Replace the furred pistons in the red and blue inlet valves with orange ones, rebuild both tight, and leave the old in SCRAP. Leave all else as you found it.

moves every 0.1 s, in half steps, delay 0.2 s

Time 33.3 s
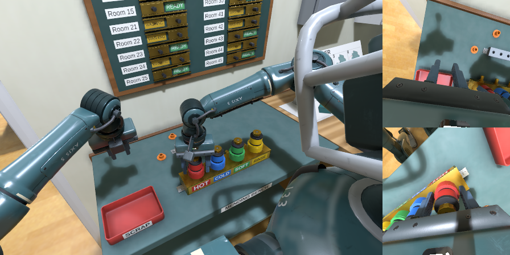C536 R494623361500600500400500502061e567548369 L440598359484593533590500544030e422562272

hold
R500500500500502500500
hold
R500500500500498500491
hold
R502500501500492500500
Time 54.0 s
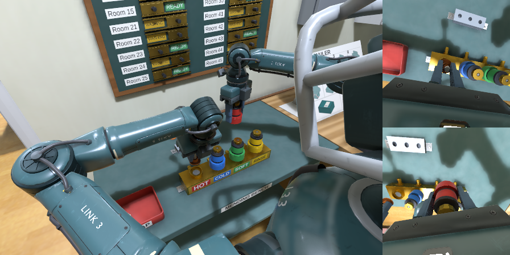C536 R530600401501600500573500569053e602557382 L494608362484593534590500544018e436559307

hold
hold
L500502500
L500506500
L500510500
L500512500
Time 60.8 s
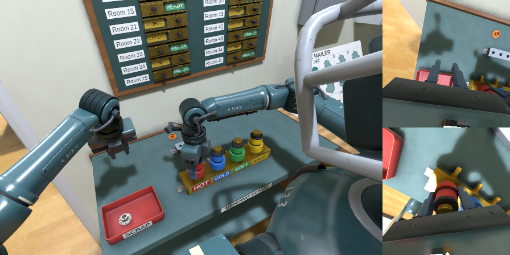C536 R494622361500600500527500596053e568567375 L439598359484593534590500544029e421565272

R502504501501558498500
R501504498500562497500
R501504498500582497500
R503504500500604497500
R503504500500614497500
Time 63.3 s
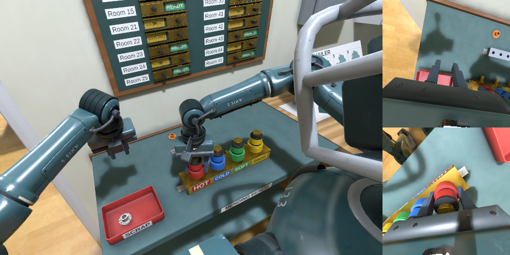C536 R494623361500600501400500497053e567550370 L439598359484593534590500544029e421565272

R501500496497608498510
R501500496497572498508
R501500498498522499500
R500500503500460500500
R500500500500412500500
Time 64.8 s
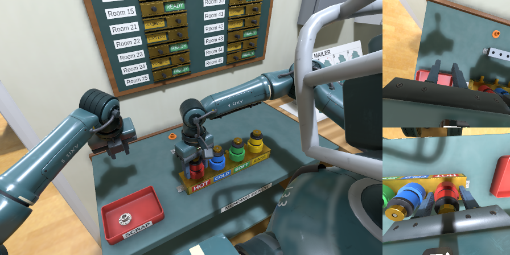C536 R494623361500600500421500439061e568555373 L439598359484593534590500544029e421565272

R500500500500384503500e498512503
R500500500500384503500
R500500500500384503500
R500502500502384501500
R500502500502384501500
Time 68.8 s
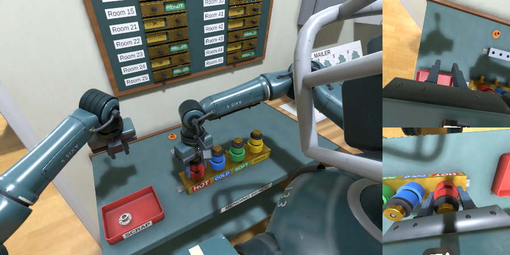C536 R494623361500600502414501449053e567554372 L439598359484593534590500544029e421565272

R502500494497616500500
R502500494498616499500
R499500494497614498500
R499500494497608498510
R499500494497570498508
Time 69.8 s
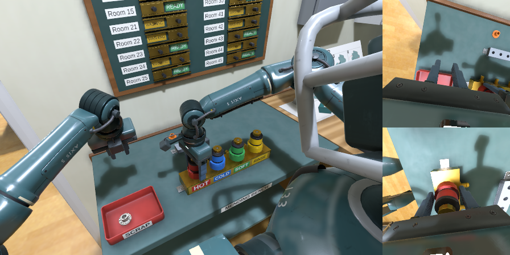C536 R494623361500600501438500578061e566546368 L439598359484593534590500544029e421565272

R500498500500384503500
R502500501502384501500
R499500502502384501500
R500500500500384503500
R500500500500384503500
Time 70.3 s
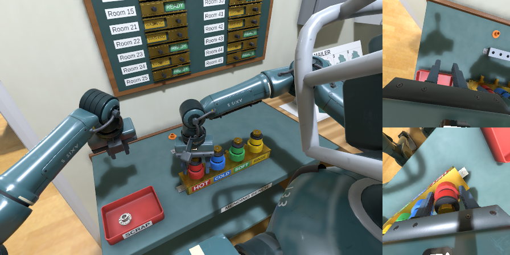C536 R494623361500600500401500488061e567552371 L439598359484593534590500544029e421565272

R500500500500384503500
R500500500500384503500
R500500500500386503500e502510504
R502502501502386501500
R500500500502384501500
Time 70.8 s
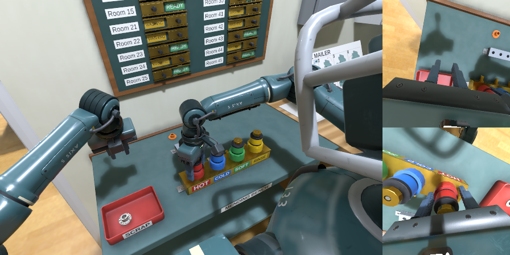C536 R494623361500600500461500408061e568558374 L439598359484593534590500544029e421565272

R500500500500384503500
R500500500500384503500
R500500500499384502500
R500500500502384501500
R500500500500384503500
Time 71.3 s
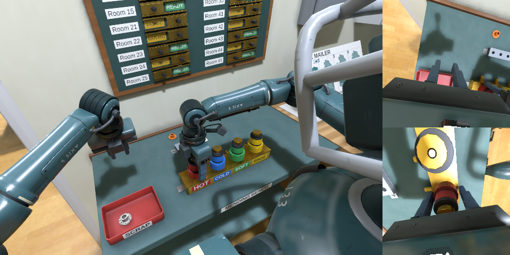C536 R494623361500600500552500414061e568561375 L439598359484593534590500544029e421565272

R500500500500384503500
R500500500500386503500e497506500
R500500500502386501500
R500500500502384501500
R500502500500392500484
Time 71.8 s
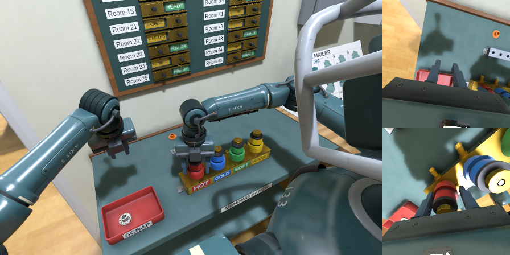C536 R494623361500600500600500502061e568565375 L439598359484593534590500544029e421565272

R500500500500432500500
hold
hold
R500500500500502500500
hold
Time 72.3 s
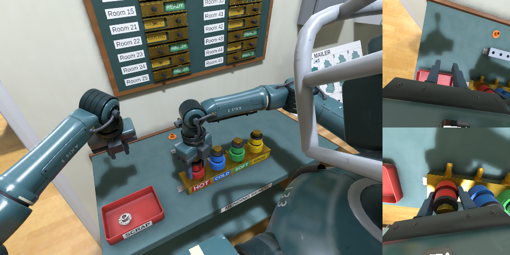C536 R494623361500600500566500575053e568567375 L439598359484593534590500544029e421565272

hold
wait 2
R500500500500546500500
R500500500500594500500
R500500500500614497500
R500500500500614497500
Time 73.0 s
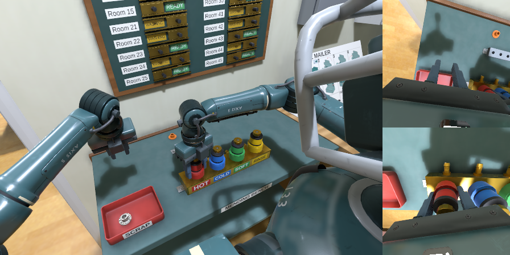C536 R494623361500600500581500558053e568566375 L439598359484593534590500544029e421565272

R501500498500614497500e500484497
R503500500500616497500
R503500500498616496500
R503500500498614496500
R503500500496614495500
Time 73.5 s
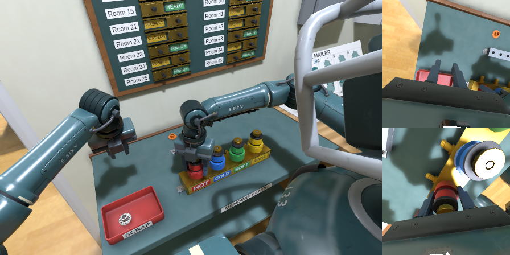C536 R494623361499600501595501469053e569563375 L439598359484593534590500544029e421565272

R503500500496616495500
R504500498496616495500
R504500498496614495500e497480493
R502500497495614497500
R502500497495616497500
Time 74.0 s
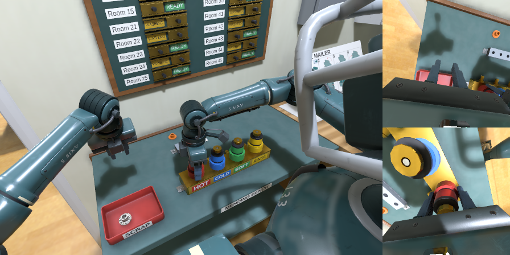C536 R494623361499600502511502401053e568560374 L439598359484593534590500544029e421565272

R502500497494616498500
R502500497494614498500
R502498497496614499500
R501498496496616499500
R501498496496616499500
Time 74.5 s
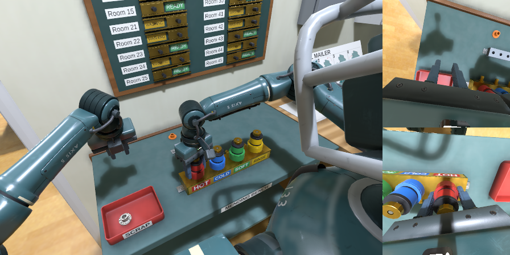C536 R494623361500600501420501440053e567555372 L439598359484593534590500544029e421565272

R501500496497614500500
R501500496498614499500
R501500496498614499500
R501500496498616499500
R501500496497608498510
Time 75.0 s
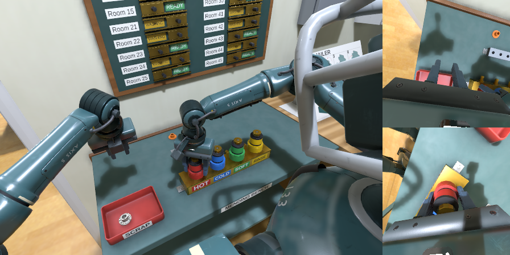C536 R494624361500600501408499539053e567551371 L439598359484593534590500544029e421565272

R501500496497570498508
R500498497500522497500
R500500500500464500500
R499500502499418502500
R502500501499396502500e503518510
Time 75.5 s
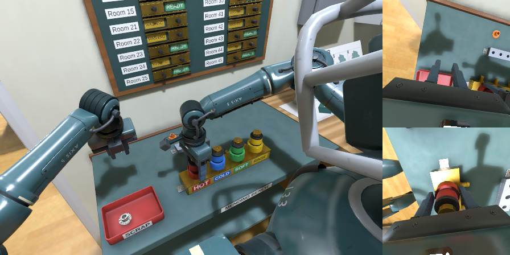C536 R494623360500600500445500583061e566546368 L439598359484593534590500544029e421565272

R500498500502394501500
R500500500502394501500
R499500502500392503500
R500500503500392503500
R500500500500392503500
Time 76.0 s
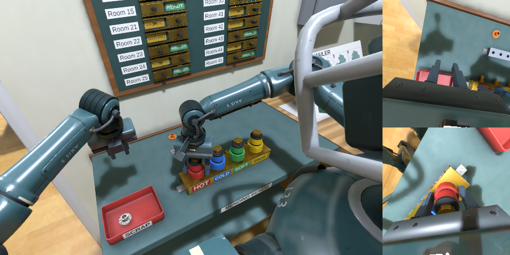C536 R494623360501600500401500515061e567551370 L439598359484593534590500544029e421565272

R501500498500394503500
R500500500500394503500
R500500500502392501500
R500502500502392501500
R500500500500392503500e502508504
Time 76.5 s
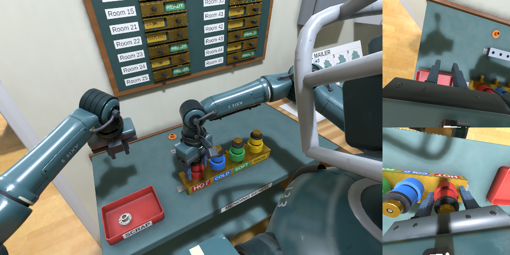C536 R494623361500600500439500421061e568556373 L439598359484593534590500544029e421565272

R502500501500394503500
R500500500500394503500
R500502500500392500500
R500500500500392500500
R500498500500392503500
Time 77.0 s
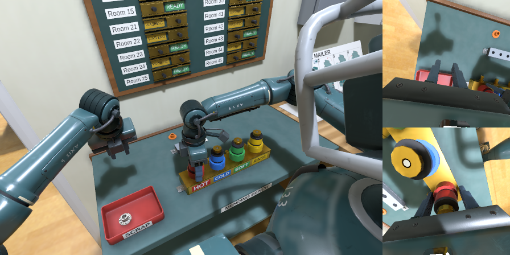C536 R494623361500600500531500405061e568560374 L439598359484593534590500544029e421565272

R500500500500394503500
R500502500500394503500
R500500500500392503500
R500500500502392501500
R500500500502392501500
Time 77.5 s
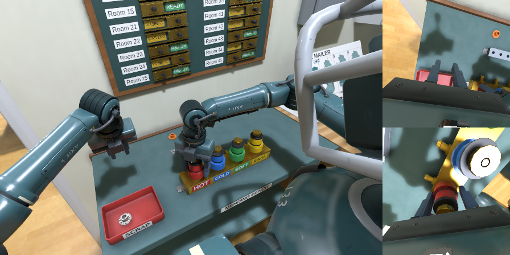C536 R494623361500600500596500472061e568564375 L439598359484593534590500544029e421565272

R500500500500400500484
R500500500499438502500e500498500
hold
R500500500500500500500
hold
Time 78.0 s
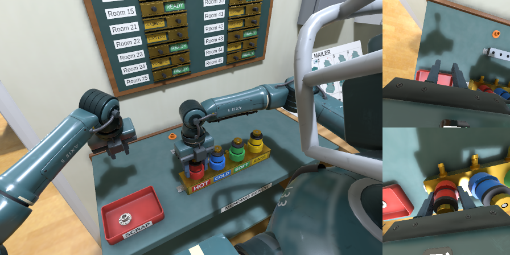C536 R494623361500600500589500546053e568566375 L439598359484593534590500544029e421565272

hold
R500500500500542500500
R500500500500584500500
R500500500500604497500
R500500500500604497500
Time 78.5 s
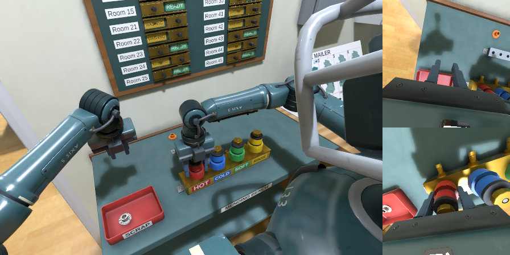C536 R494623361500600500593500536053e568565375 L439598359484593534590500544029e421565272

R503500500498604496500
R503500500498606496500
R503500500498606496500
R503500500496604495500
R503500500496604495500
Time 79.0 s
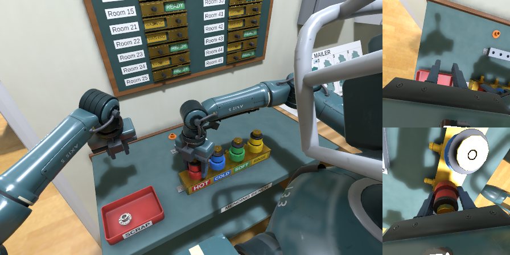C536 R494623361498600501578502438053e569563375 L439598359484593534590500544029e421565272

R503500500496606495500
R504500498493606495500
R504500498493604495500
R502500497493604495500
R502500497494606498500e495484494
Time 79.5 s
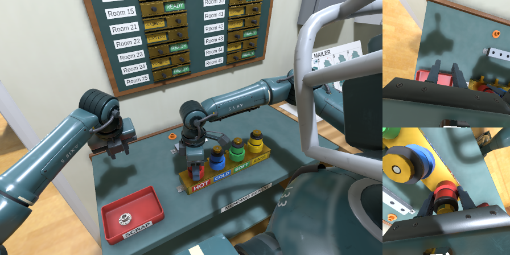C536 R494623361499600502505502400053e568560374 L439598359484593534590500544029e421565272

R502500497494606498500
R502500497496604499500
R502500497496604499500
R501500496496600499500
R501500496496574499500
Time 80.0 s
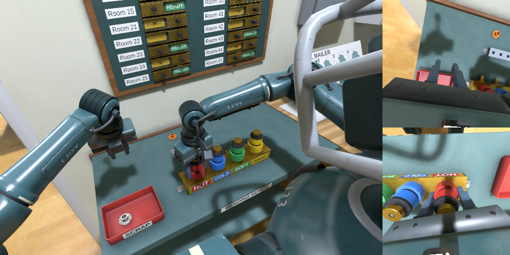C536 R494624361500600502416501445053e567555372 L439598359484593534590500544029e421565272

R501500496497544500500
R501500496497530500500
R501500496497528500500
R501500496497526500500
R501500496497526500500
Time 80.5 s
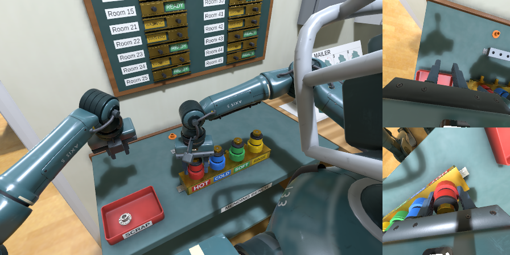C536 R494624361500600501400500495053e567553371 L439598359484593534590500544029e421565272

R501500496497526500500
R501500496497528500500
R501500496497528500500
R501500496497528500500
R501500496497528500500
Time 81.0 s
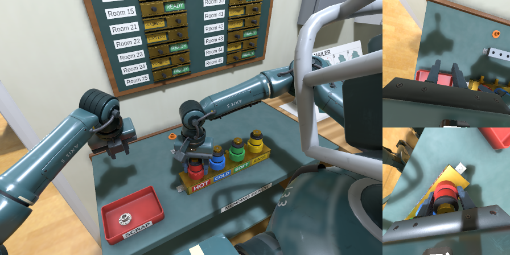C536 R494624361500600501402500520053e567551371 L439598359484593534590500544029e421565272

R501500496497526500500
R499500494497520500500
R499500494497516500500
R500500500500500500500
hold
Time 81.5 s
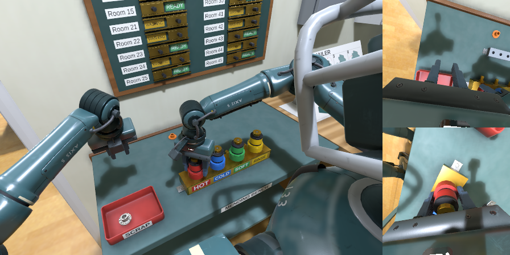C536 R494624361500600501407500538053e567550370 L439598359484593534590500544029e421565272

hold
hold
hold
R500500500500496500512
hold
hold
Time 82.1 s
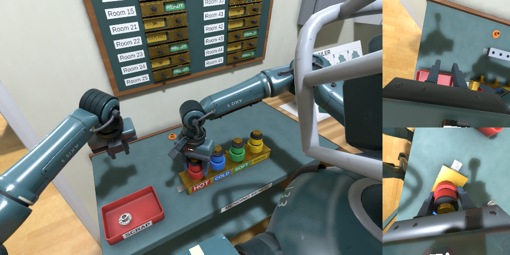C536 R494624361500600501408500539054e567550370 L439598359484593534590500544029e421565272

hold
hold
R500490500500506500500
R500476500500514500500
R500450500500518500500
R500424500500520500500
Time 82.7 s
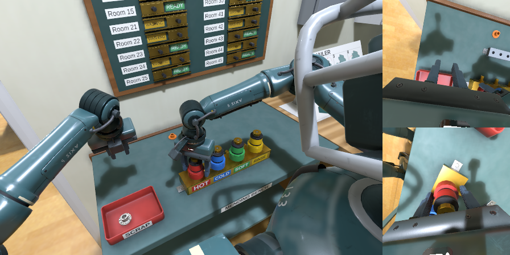C536 R494623361500600501408500539065e567550370 L439598359484593534590500544029e421565272

R503416502500520500500
R510424502498520499500
R530444513498520499500
R555464526498522499500
R571488535500522500500
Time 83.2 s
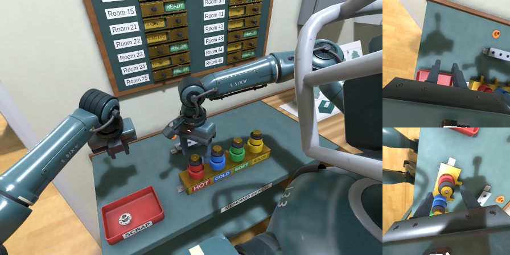C536 R495605362500600501416499555065e570541368 L439598359484593534590500544029e421565272

R574508534500520500500
R553534525500520500500
R528556512498520499500
R509578504498520499500
R502588501500520500500
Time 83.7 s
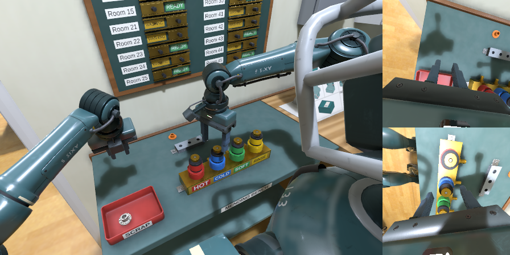C536 R511604369500600501428499570065e585538372 L439598359484593534590500544029e421565272

R500576500500520500500
R500550500500520500500
R500526500500516500500
hold
hold
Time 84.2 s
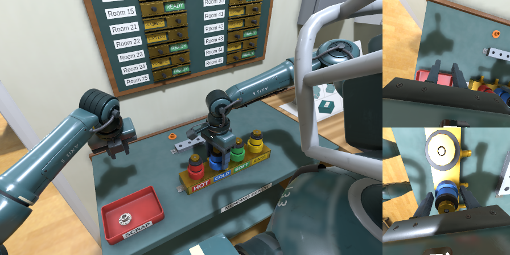C536 R512622370500600500442500582065e584545375 L439598359484593534590500544029e421565272

R500498500500498500480
hold
R500500500500500500500
hold
hold
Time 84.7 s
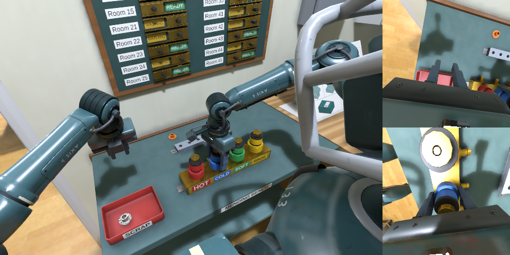C536 R512624370500600500444499583053e584545375 L439598359484593534590500544029e421565272

hold
R501500498500454500500
R500500500500408500500
R500500500502384501500
R500500500500384503500
R500500500500384503500
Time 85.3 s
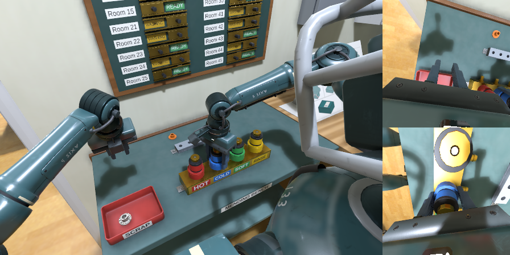C536 R512624370500600500422500562053e584547376 L439598359484593534590500544029e421565272

R499500502500384503500e507516507
R497500500499384504500
R497500500499384504500
R497500500500384507500
R497500500498384506500
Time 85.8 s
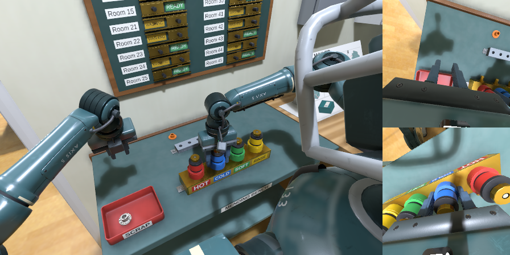C536 R512623370502600500407502463053e584553378 L439598359484593534590500544029e421565272

R497500500498384506500
R497500500498384506500e508514506
R496500499497384505500
R497500498498384503500
R497500498498386503500
